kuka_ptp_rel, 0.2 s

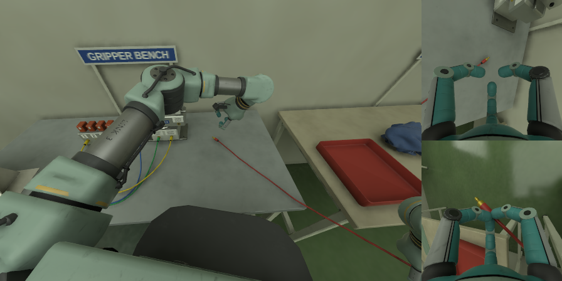R joints 74 95 -100 135 107 -130 28, 188 -551 97, -26 -51 -82, 38 73 -57, 2, tips 0 -8 130, 9 2 134, -9 2 135. L joints 99 -2 -104 67 119 -125 -11, 610 39 211, 31 48 -82, 44 69 57, 26, tips 0 21 133, 18 -11 132, -19 -10 132. Torso joints 395. Base. Camera 105 8 610, 68 11 -73, 15 -99 0

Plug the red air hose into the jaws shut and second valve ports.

R: PTP_REL {A1 -0.01, A2 -0.03, A3 0.03, A4 0.07, A5 0.10, A6 -0.13, A7 0.16}
R: GRIP(0.0)
L: PTP_REL {A1 0.00, A2 0.07, A3 0.01, A4 0.08, A5 -0.01, A6 0.02, A7 0.01}
L: GRIP(26.4)
SET_base({forward 0.7, left 1.5, turn_left -3.14})
